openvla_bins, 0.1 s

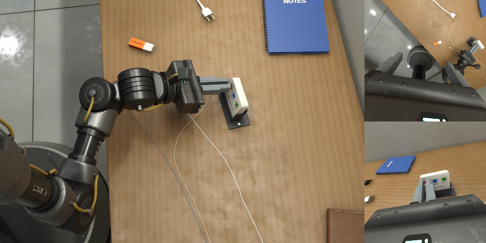R 93 -82 1198, 91 -7 42, 26 88 -41, 6. L -169 -412 1037, 3 42 91, 66 68 -33, 110. Camera 1130, -3 -42 -91

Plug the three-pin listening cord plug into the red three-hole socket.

129 128 128 128 128 128 0 128 128 128 128 128 128 255
